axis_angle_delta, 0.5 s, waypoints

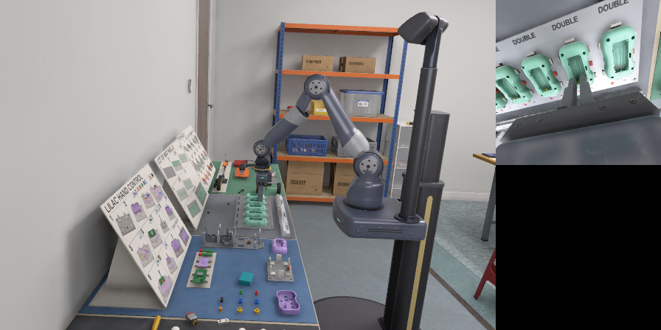R 478 -110 33, 0 0 -100, 0 -100 0, 9. Base. Camera 542 1524 582, 0 -97 -24, -100 -1 4

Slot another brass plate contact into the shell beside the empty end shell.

position: 0.1 0.0 -0.2; rotation: -0.84 -0.54 -0.04 0.2; gripper: 1.4
base: 0.0 0.0 0.0
